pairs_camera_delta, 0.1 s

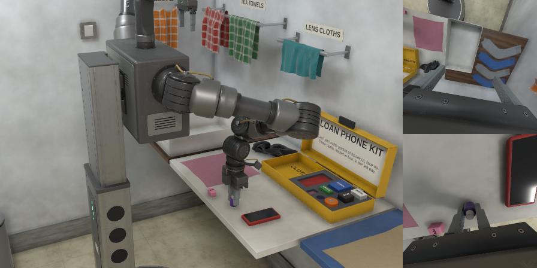R 118 239 1591, -1 92 40, 44 36 -82, 25. L -64 -487 1977, -1 92 39, -43 -36 83, 110. Base. Camera 1648, 1 -92 -39

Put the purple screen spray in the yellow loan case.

R: position x=+0 y=-4 z=-2 rotation rx=+0.1 ry=+0.0 rz=+0.0 grip=-4 | base forward=+0 left=+0 turn_left=+0.0
